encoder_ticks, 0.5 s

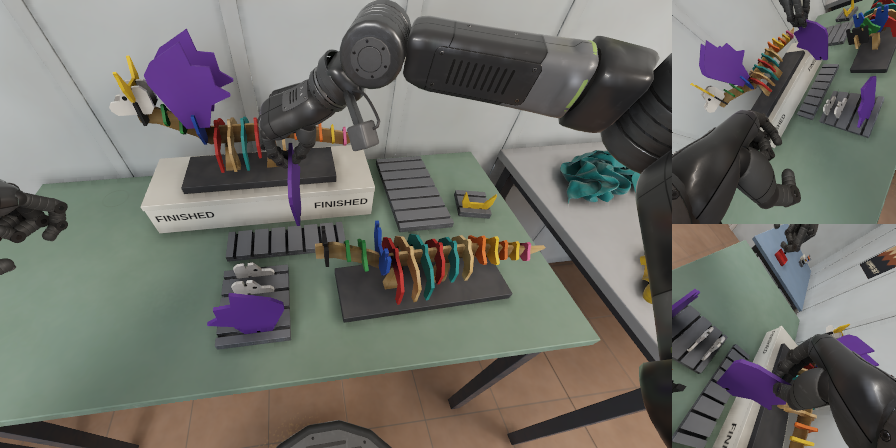R joints 103 31 -91 97 98 -50 -25, 501 6 1093, 34 3 -94, 6 100 5, 0, tips 15 40 124, 23 55 125, 6 55 125, -10 42 56, -22 42 51. L joints 42 94 -24 125 102 -65 0, 356 329 1086, 0 0 -100, -82 57 0, 22, tips 17 -21 106, 17 -72 108, 6 -44 74, -10 -40 66, -21 -39 59. Torso joints 313. Base. Head -8 47. Camera 83 -9 1401, 65 -9 -75, -14 -99 1
3224,2401,1013,3154,3162,1480,1762,0,15,40,124,23,55,125,6,55,125,-10,42,56,-22,42,51,2527,3112,1778,3473,3210,1307,2049,22,17,-21,106,17,-72,108,6,-44,74,-10,-40,66,-21,-39,59,313,0,0,2048,1958,2587

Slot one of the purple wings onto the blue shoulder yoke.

3328,2445,945,3255,2988,1444,2147,0,17,63,114,21,44,121,5,43,119,-11,42,57,-22,42,51,2529,3112,1781,3473,3211,1304,2049,22,17,-21,106,17,-72,108,6,-44,74,-9,-40,65,-21,-39,59,312,0,0,2048,1957,2587
